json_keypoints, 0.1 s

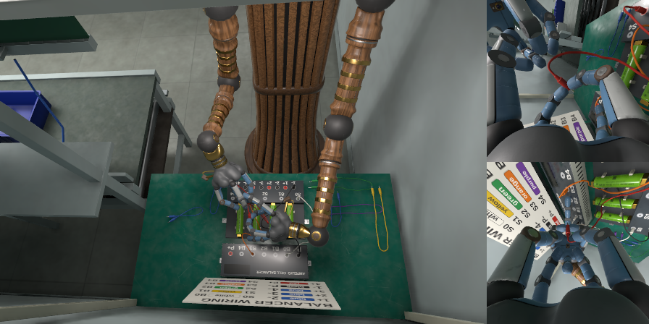R 621 -198 314, 63 41 -66, -55 84 -1, 34, tips 0 -27 179, 27 0 179, 0 27 178, -27 0 179. L 671 -177 255, -26 -94 -20, -78 33 -53, 4, tips 0 12 161, 116 0 177, 0 -12 161, -116 0 176. Base. Camera 934 -63 1466, -39 -11 -92, -4 99 -10
{"right": {"points": [545.1, -246.7, 393.6, 635.4, -220.6, 314.3, 606.0, -175.5, 314.0], "thumb": [0.0, -26.8, 178.9], "index": [26.7, 0.1, 178.9], "middle": [0.0, 26.7, 178.4], "ring": [-26.9, -0.2, 179.2]}, "left": {"points": [702.0, -64.1, 279.4, 661.8, -173.4, 248.3, 680.8, -181.4, 261.3], "thumb": [0.0, 12.4, 161.3], "index": [116.0, 0.4, 177.2], "middle": [0.5, -11.5, 161.0], "ring": [-115.7, 0.0, 176.5]}, "base": [0.0, 0.0, 0.000]}

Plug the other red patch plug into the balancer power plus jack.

{"right": {"points": [552.8, -237.5, 386.1, 643.1, -214.9, 305.7, 614.5, -169.4, 304.4], "thumb": [0.0, -26.3, 178.6], "index": [27.3, 0.1, 178.5], "middle": [0.0, 27.0, 178.5], "ring": [-26.5, -0.2, 178.4]}, "left": {"points": [702.0, -64.1, 279.4, 663.5, -174.2, 249.5, 679.1, -180.7, 260.1], "thumb": [0.0, 1.7, 153.0], "index": [115.7, 0.4, 177.3], "middle": [0.0, 4.5, 148.0], "ring": [-115.4, 0.0, 176.6]}}
